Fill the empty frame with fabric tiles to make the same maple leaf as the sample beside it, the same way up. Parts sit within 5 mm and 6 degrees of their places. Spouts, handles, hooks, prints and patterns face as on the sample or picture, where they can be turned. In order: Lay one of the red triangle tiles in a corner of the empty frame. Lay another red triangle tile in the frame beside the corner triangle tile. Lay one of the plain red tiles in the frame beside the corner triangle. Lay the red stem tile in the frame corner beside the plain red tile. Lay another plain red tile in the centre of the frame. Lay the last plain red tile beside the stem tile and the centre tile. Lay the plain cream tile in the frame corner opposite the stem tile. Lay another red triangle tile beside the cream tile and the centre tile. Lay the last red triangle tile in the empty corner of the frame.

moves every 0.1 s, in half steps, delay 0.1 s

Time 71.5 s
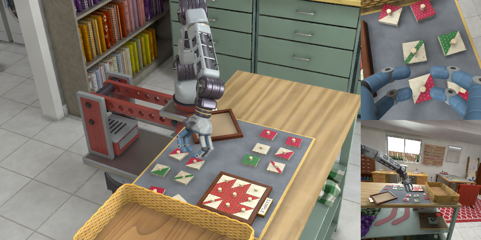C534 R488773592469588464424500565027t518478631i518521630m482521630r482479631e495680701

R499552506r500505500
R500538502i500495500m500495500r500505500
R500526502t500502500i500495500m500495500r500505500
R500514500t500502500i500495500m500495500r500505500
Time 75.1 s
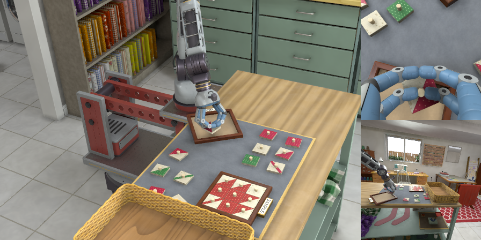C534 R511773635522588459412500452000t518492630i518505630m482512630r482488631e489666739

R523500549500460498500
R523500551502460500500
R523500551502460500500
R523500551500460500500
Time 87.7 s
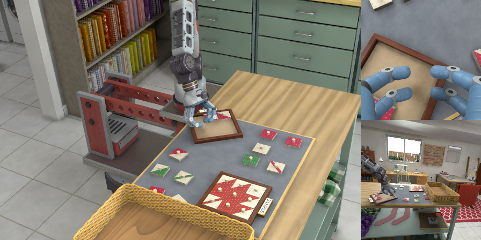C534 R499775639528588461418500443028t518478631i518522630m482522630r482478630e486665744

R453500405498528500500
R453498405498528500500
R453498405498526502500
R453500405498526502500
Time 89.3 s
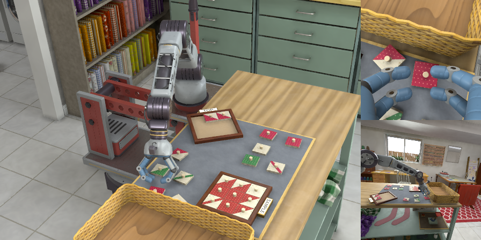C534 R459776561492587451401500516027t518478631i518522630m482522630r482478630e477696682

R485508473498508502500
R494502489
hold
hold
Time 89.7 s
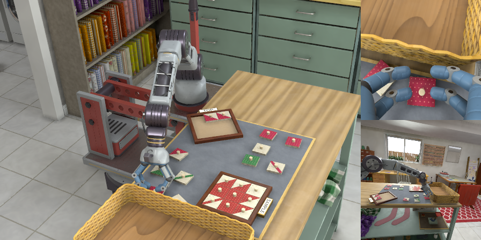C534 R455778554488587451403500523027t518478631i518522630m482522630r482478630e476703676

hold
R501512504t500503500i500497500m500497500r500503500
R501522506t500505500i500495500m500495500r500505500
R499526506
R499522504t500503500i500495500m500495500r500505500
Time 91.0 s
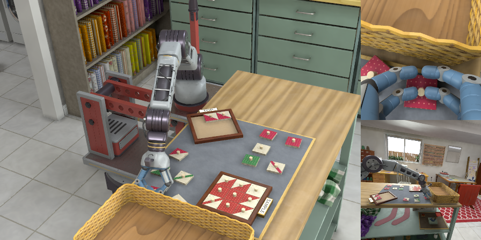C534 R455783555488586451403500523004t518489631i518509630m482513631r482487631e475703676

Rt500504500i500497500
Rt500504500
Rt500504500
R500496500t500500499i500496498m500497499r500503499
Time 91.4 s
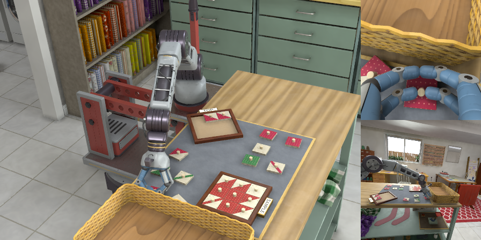C534 R455783555488586451403500523000t518493631i518506631m482514631r482487631e475703676

R500488500t500500498m500496498
R502474502t500501498i500494497m500495498r500504498
R503460505
R515456519500498500500i500496498
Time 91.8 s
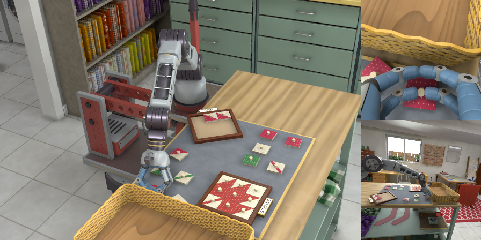C534 R455780555488586451403500523000t518492630i518505631m482512630r482488630e476702677

R529462540500494500500m500497499
R543472561500490500500
R553486575500488500500
R559496583500488498500
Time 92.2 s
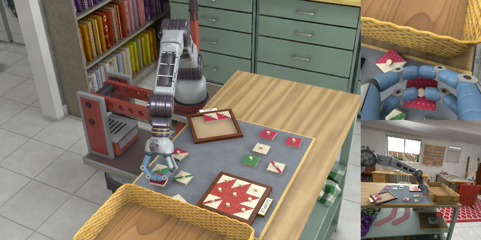C534 R461773563490586450402500519000t518492631i518504631m482512630r482488630e478693685

R561500585500488498500t500502499i500497498
R561500585502488500500
R559500585502486500500
R561500585502486500500t500501499
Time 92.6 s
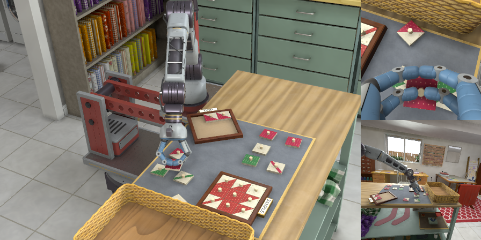C534 R474772581495586449401500510000t518492631i518504631m482512630r482488630e483681700

R559500585500488498500
R561500585500488498500
R559500585502486500500
R561500585502486500500
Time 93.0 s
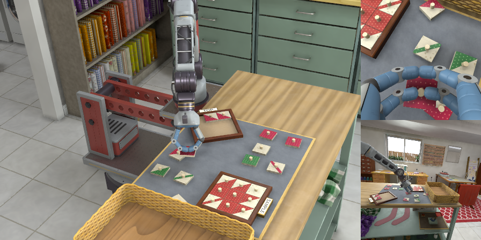C534 R487772599500586449400500501000t518492630i518504631m482512630r482488630e487673715

R559500585500488498500i500498498
R559500585500488498500
R561500585502486500500
R561502585502486500500
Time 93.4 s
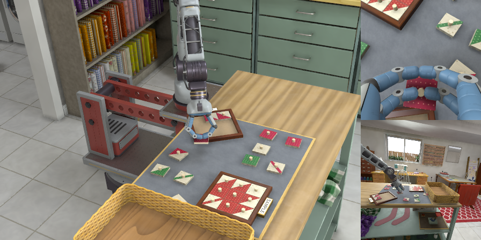C534 R500772617505586449400500491000t518492630i518505630m482512630r482488630e490668730

R559502585502488500500
R559502585500488498500
R561504583500486498500
R558510580502486500500
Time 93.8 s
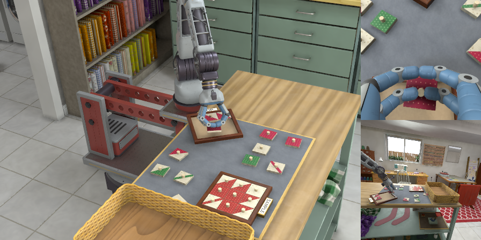C534 R513772635509586450402500482000t518492630i518505630m482512630r482488630e490665744

R553516575502488500500
R540518557500492500500
R524514533500496498500
R511510514502498498500
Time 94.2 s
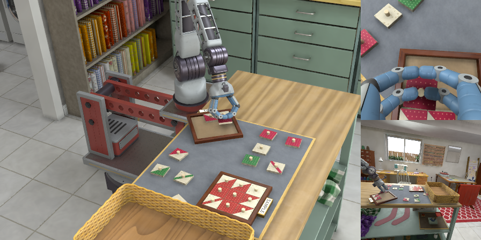C534 R524775651513586451403499474000t518492630i518505630m482512630r482488630e488665753

R503502505
hold
hold
R500502500500498500500
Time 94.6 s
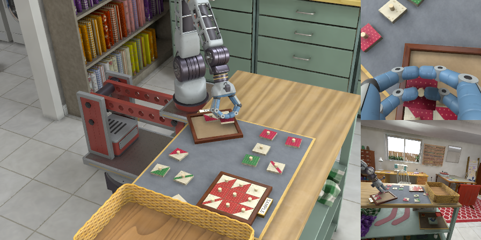C534 R525776653514586452404500473000t518492630i518505630m482512630r482488630e488665754

R502512500500494500500
R502520500500492500500
R502520500
R502516500
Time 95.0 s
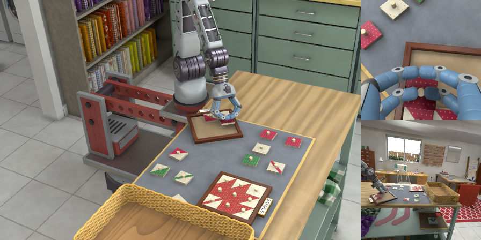C534 R526778653515586452405500470000t518492630i518505630m482512630r482488630e489665752

R502512502
R501510504
R502508502
R502506500
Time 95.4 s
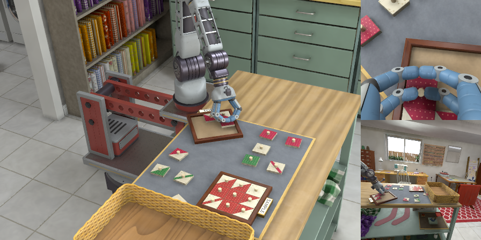C534 R526781653516586452405500469000t518492630i518505630m482512630r482488630e490665750

R500504500
hold
hold
R500500500t500501499
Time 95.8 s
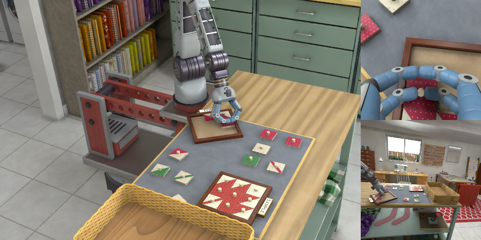C534 R526782653516586452405500469000t518492630i518505630m482512630r482488630e490665750

R500498500t500497500i500503500m500500499r500500499
Rt500490501i500512500m500505500r500495500
R500496500t500487501i500517501m500509501r500491501
R500492500i500515501m500509501r500491501
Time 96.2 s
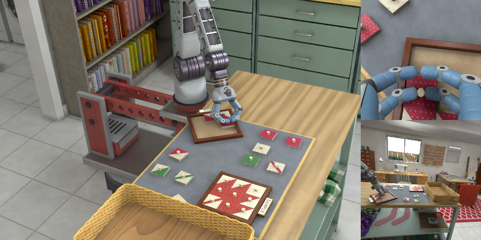C534 R526782653516586452405500469008t518486631i518510630m482514630r482486630e490665750

R500486498
R503478493m500503500r500497500
R510472482500502500500
R524476458500504500500i500499500
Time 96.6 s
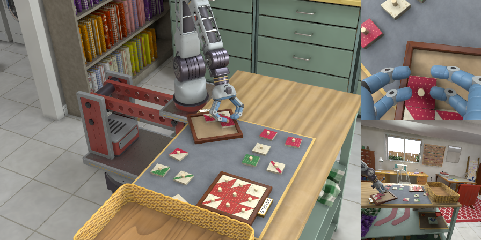C534 R527778652516586452405500469028t518478631i518522631m482522631r482478631e489665751

R535486433500506500500i500499500
R545494417500508500500
R550498410498508500500
R551500406498508500500
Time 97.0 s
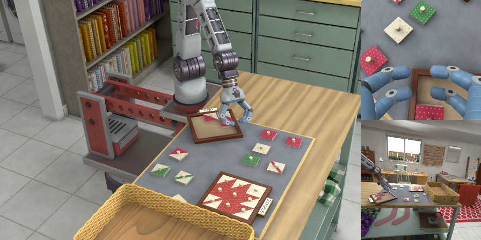C534 R535775638513587452403500474028t518478631i518521631m482522631r482478631e494666741

R551500404498508500500
R551500404500510500500
R551500406500510500500
R551500406498508500500
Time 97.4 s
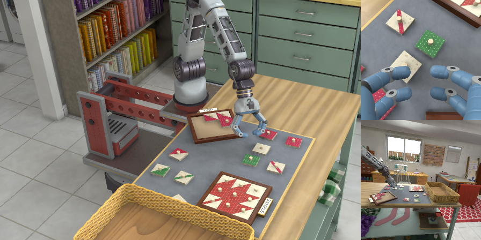C534 R546775617510587451402500481027t518478631i518521631m482522631r482478631e503671724

R551500406498508500500
R551500406498508500500
R550502408498508500500
R547508413498508500500
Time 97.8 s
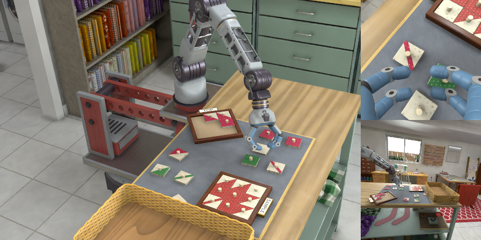C534 R556775597507586450401500487027t518478631i518521631m482522631r482478631e512680707

R541512422498508500500
R529510446
R516506472498502500500
R506502489
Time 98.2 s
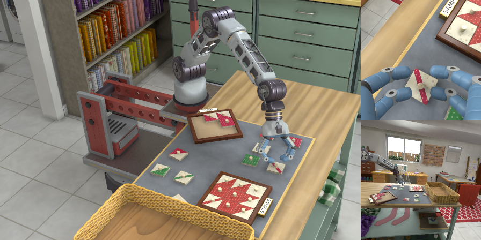C534 R564777583504586450400500491027t518478631i518521631m482522631r482478631e519691695

hold
hold
hold
R498512500t500504500i500496500m500496500r500504500
R496524499t500505500i500495500m500495500r500505500
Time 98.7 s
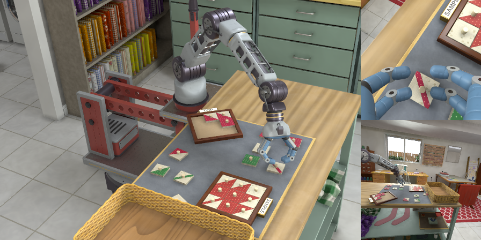C534 R564778583504586449400500491027t518478631i518521631m482522631r482478631e520692694

R498528500i500495500m500495500r500505500
R500520500t500503500i500495500m500495500r500505500
R500514500t500503500i500495500m500495500r500505500
R500508498i500495500m500495500r500505500
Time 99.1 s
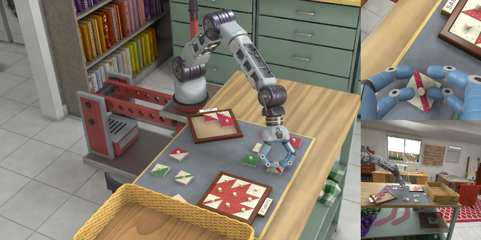C534 R564782582504586449400500491017t518483631i518516631m482517631r482483631e521693692

Rt500504500i500495500m500495500r500505500
R500500500t500504500i500495500m500495500r500505500
Rt500504500i500494500m500500499r500500499
Rt500504499i500494499m500500499r500500499
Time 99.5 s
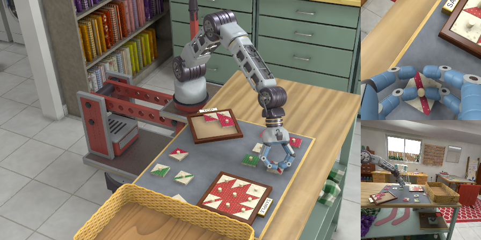C534 R564783582504586449400500491008t518487631i518510631m482512631r482488631e521693692

Rt500504499
Rt500504500i500497500
Rt500504500
Rt500504500
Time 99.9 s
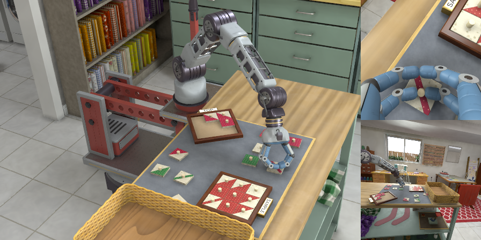C534 R564784582504586449400500491000t518492631i518506631m482513631r482487631e521693692

R500498500t500500499i500497498m500498499r500502499
R500492500t500500498i500496497m500496498r500503498
R500482500t500502498i500495497m500495498r500505498
R497468504
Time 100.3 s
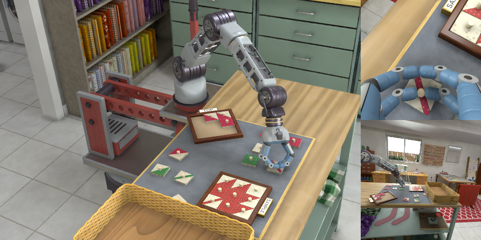C534 R564782582504586449400500491000t518492631i518505631m482512630r482487630e521693692

R494458511500498500500r500504499
R482458531500490500500t500502499
R467464553500484500500
R453478574500478500500
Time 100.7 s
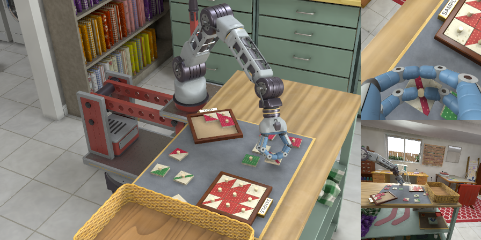C534 R561774587507586449401500487000t518492631i518505631m482512630r482488631e518689697

R448492588502474500500
R445498593502472500500
R443500595502472500500
R443500595502472500500t500501499i500497498
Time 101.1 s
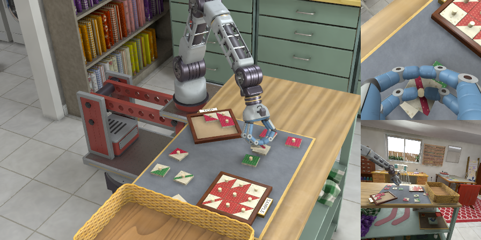C534 R550772605516586451405500468000t518492631i518505631m482512630r482488631e507677712

R445502595502472500500
R445504595502472500500
R445508593500472500500
R448514588500472500500
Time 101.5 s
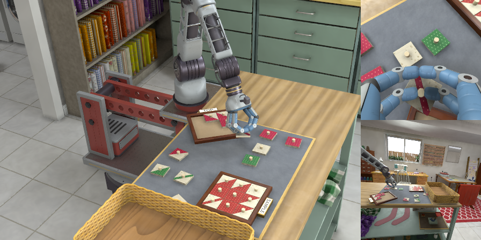C534 R538773626525586456413500450000t518492631i518505630m482512630r482488631e497669728

R455518577502476500500
R469516553502484500500
R484512528502490500500
R494506511
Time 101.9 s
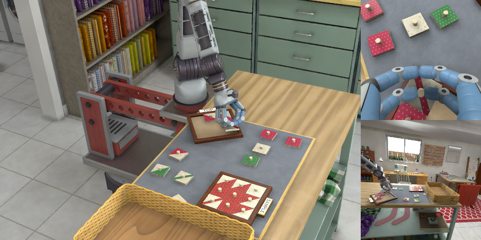C534 R530776640532586460422500438000t518492631i518505630m482512630r482488631e492666739

R497502504
R500500500500500500500
hold
Rt500501499
R500502500
R498508498500496500500
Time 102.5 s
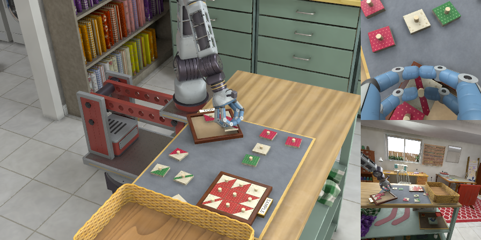C534 R530776641532586460422500437000t518492631i518505630m482512630r482488631e491666740

R498514498500494500500
R498514498500496500500
R500512500
R500512500
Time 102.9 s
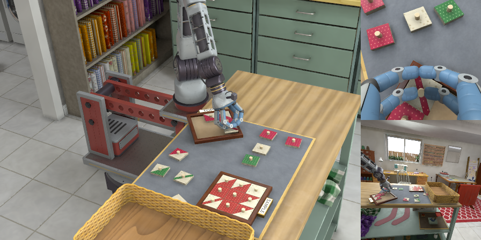C534 R530779641533586461424500435000t518492630i518505630m482512630r482488631e492666738

R500512500
R500510502
R501508504
R504506503
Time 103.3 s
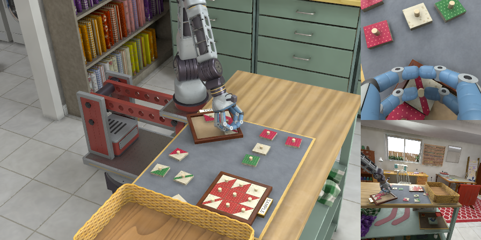C534 R530781641533586461424500435000t518492630i518505630m482512630r482488631e492667736

R502506502
R500504500
R500502500i500498499
hold
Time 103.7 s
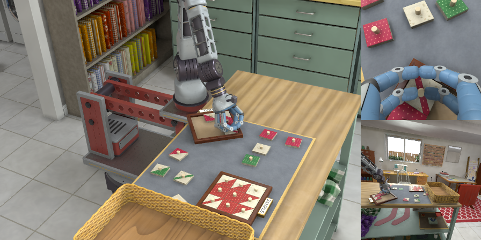C534 R530782641533586461424500435000t518492630i518505630m482512630r482488630e492667736

hold
Rt500500499i500500499m500498499r500503499
R500500500t500494500i500507500m500503500r500498500
R500498500t500488501i500515500m500508500r500493500
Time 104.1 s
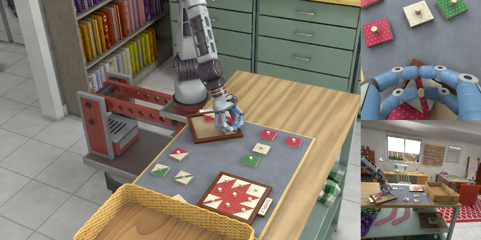C534 R530782641533586461424500435000t518491630i518505630m482512630r482488630e492667736

R500496500t500487501i500517500m500509500r500491500
R500492500r500492500
R500486500
R504476499500502500500r500498500
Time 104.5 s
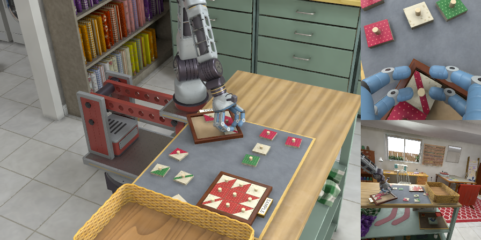C534 R530781641533586461424500435027t518478631i518521630m482520630r482480630e492667736

R511472496500506500500
R524476492502516500500t500501499i500499500
R536486491502524502500
R545494488502528502500
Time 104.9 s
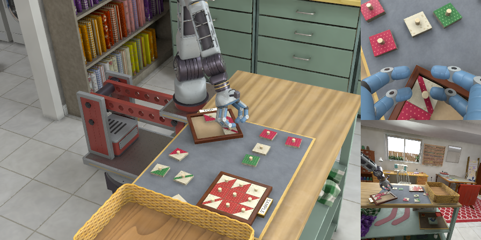C534 R532776640531586460421500439029t518477631i518523630m482521630r482478630e492666739

R549498487502532500500
R550500485502534500500
R552498486500536500500
R552500486500536500500
